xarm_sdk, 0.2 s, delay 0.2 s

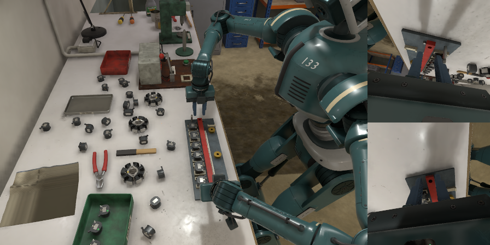R 371 -198 848, -1 -1 -100, -100 0 1, 26. L 371 178 851, 0 -65 -76, 100 0 0, 26. Base. Camera 504 659 1568, -6 -74 -67, -100 8 -1
right.set_servo_cartesian([371.3, -198.0, 848.3, 179.6, -0.4, -89.8])
right.set_gripper_position(202)
left.set_servo_cartesian([371.3, 177.9, 850.8, -179.8, 40.4, 90.0])
left.set_gripper_position(202)
base.move(0.0, 0.0, 0.0)

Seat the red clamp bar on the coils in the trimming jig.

right.set_servo_cartesian([371.6, -198.0, 839.6, 179.6, -0.4, -89.8])
left.set_servo_cartesian([371.0, 175.4, 840.5, -179.7, 40.3, 90.5])
base.move(0.1, -0.1, 0.0)
